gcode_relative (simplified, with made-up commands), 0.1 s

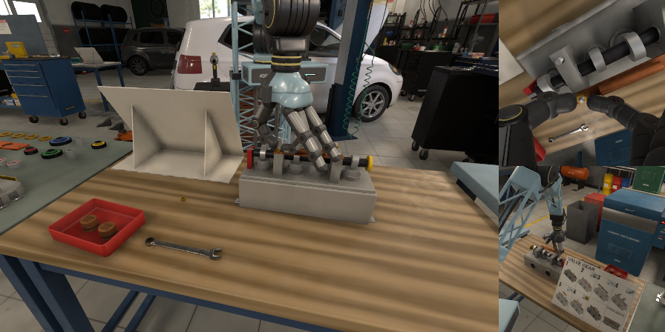R 714 -145 160, -1 -1 -100, 81 59 -1, 12, tips 0 -19 157, 30 125 157, 0 17 160, -30 125 157. Base. Camera 1221 -312 394, -87 16 -47, 18 98 0

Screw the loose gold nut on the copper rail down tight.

G91 G1 X0.0 Y0.0 Z0.0 A0.0 B0.0 C0.0 S8.2
M100 (thumb) 0.0 2.4 0.0
M100 (middle) 0.0 -3.1 0.1
